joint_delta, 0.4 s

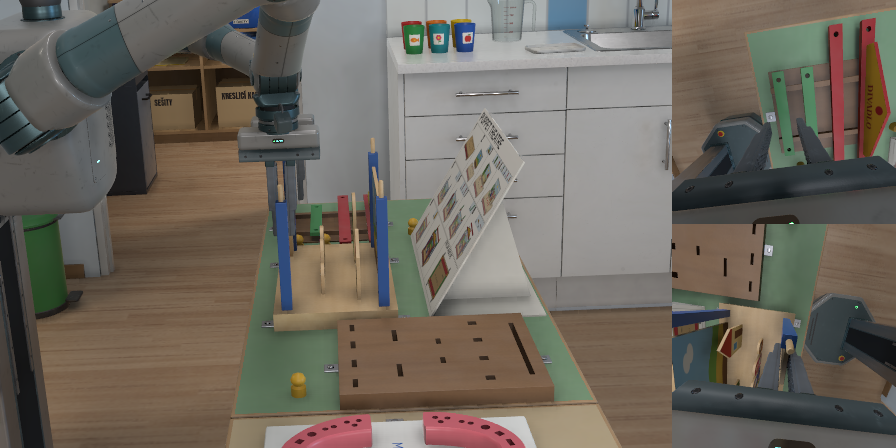R joints 121 17 -124 130 -79 54 11, 422 -59 135, 0 0 -100, -100 1 0, 12. L joints 91 79 -105 132 81 -80 -37, 408 412 54, 0 0 -100, 100 0 0, 46. Torso joints 656. Base. Camera 501 -1658 660, 0 95 -31, 100 -2 -4

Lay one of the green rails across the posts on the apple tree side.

L445486478477444554506500 B500500500
